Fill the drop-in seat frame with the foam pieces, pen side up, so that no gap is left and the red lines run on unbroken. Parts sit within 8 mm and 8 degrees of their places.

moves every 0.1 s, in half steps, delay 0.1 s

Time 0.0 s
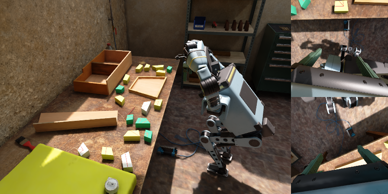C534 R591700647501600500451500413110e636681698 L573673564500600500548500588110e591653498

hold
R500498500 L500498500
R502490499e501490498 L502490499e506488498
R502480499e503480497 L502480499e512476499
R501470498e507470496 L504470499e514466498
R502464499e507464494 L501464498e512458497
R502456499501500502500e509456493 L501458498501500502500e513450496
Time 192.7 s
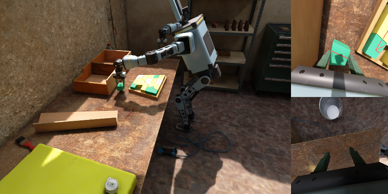C534 R544724832501600500598499479061e610657871 L435732647500600501599500486053e508663630

L545458496500406500500
L545482496502404499500
L545496498502404499500
L545500498502404499500
L545500498500404500500
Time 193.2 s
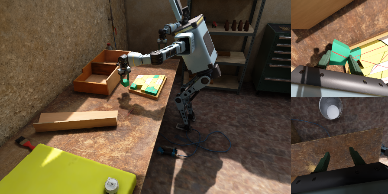C534 R545724832501600500598499479061e610657871 L447724646499600501575500566053e518658617

L545500498499404498500e531486471
L545502498502404499500
L545500498502404499500
L545500496500404500500
L545500496500404500500
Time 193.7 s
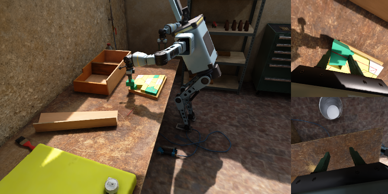C534 R545724832501600500598499479061e610657871 L458724645499600501505499600053e526656610

L545500498502404499500
L545500498502404499500
L545500496500406500500
L543500496500410500500
L537500498500418500500
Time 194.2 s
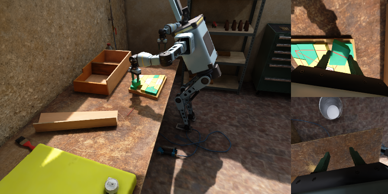C534 R545724832501600500598499479061e610657871 L471724644499600500421499561053e535655603

L527500499500444500500
L514500498500470500500
L504500499500486500500
L500500500
hold
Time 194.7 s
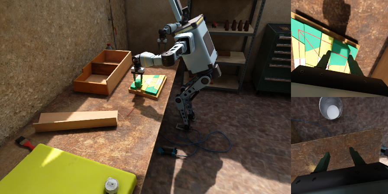C534 R545724832501600500598499479061e610657871 L476724644499600499404499528053e539654601

hold
L500500500
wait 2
L500508500501502498500
L499518498503502497500
L499526498
L502530499
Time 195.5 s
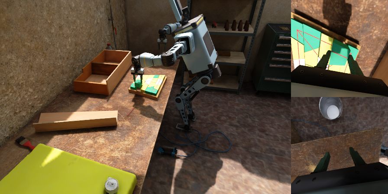C534 R545724832501600500598499479061e610657871 L476726643500600501404500529053e539654601

L507530504
L510528506
L507524504
L504522501500498500500
L500518500
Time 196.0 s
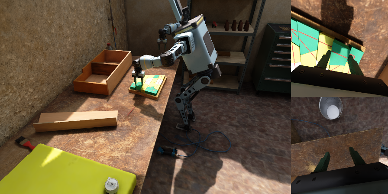C534 R545724832501600500598499479061e610657871 L478733644500600501404500529053e538655602

L500518500
L496516499
L493514498500502500500
L496512499
L498508501500500500511
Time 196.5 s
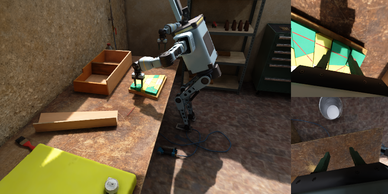C534 R545724832501600500598499479061e610657871 L477738644500600501404500529053e536656603

L500504500
hold
hold
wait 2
L499488498
L500470500
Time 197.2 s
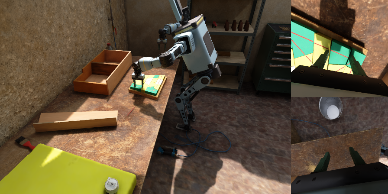C534 R545724832501600500598499479061e610657871 L477739644500600501404500529064e536656603

L499438513500496500500
L498416532500490500525
L496404561500480500500
L496404588500470500500
L497404609500462500500e443494535
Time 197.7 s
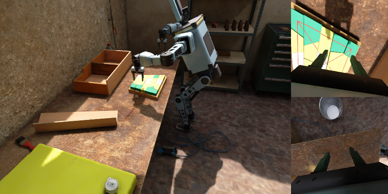C534 R545724832501600500598499479061e610657871 L477724648500600501403500524071e536654603

L495404618500460500500e429486549
L495404616500460500500
L497406609500462500500
L498406582500470500500
L498410552500482500500
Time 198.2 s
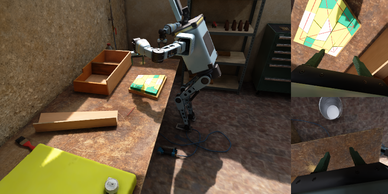C534 R545724832501600500598499479061e610657871 L476696680499600501401499486089e519651616

L501430525500490500500
L500456508
L500480500
hold
hold
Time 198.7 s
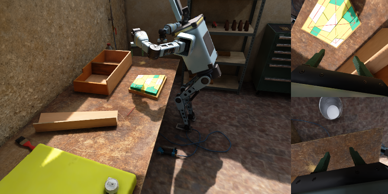C534 R545724832501600500598499479061e610657871 L476680687499600501403499477089e513647623

hold
hold
hold
hold
hold
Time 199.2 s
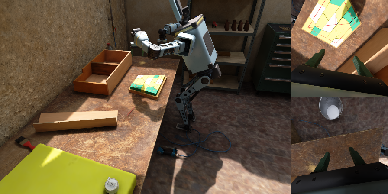C534 R545724832501600500598499479061e610657871 L476680687499600500403499477089e513647623

hold
hold
hold
hold
hold
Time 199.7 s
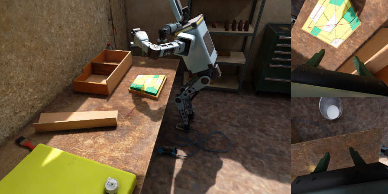C534 R545724832501600500598499479061e610657871 L476680687499600500403499477089e513647623

done
